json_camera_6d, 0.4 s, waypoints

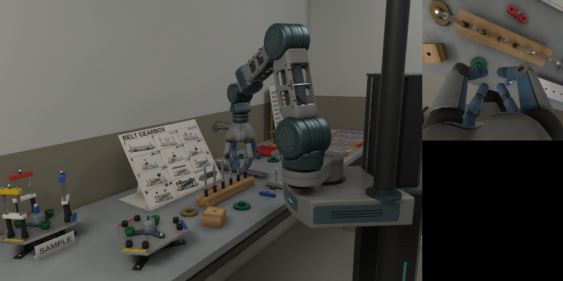R 110 88 1203, 4 98 21, 91 -12 41, 33, tips 0 -26 157, 26 0 158, 0 26 157, -26 0 158. Base. Camera 492, -4 -98 -22
{"arm": {"position": [0.110, 0.088, 1.203], "rotation": [-0.422, -0.178, 0.889, 0.906, -0.123, 0.405], "gripper": 0.033, "thumb": [0.000, -0.026, 0.157], "index": [0.026, 0.000, 0.158], "middle": [0.000, 0.026, 0.157], "ring": [-0.026, 0.000, 0.158]}, "base": [0.000, 0.000, 0.000]}

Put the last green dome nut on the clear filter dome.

{"arm": {"position": [0.216, 0.065, 1.310], "rotation": [-0.478, -0.171, 0.861, 0.877, -0.136, 0.460], "gripper": 0.033, "thumb": [0.000, -0.027, 0.158], "index": [0.027, 0.000, 0.158], "middle": [0.000, 0.026, 0.157], "ring": [-0.027, 0.000, 0.158]}, "base": [0.000, 0.000, 0.000]}
